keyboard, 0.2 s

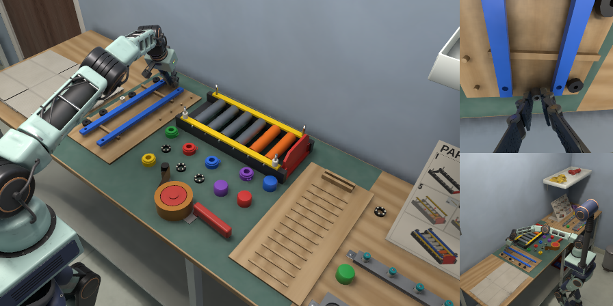R -203 885 1288, 14 90 42, -95 0 33, 16. Base. Camera 924, 2 70 71, 100 -2 0

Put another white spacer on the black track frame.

> d1 r14 s2 x16
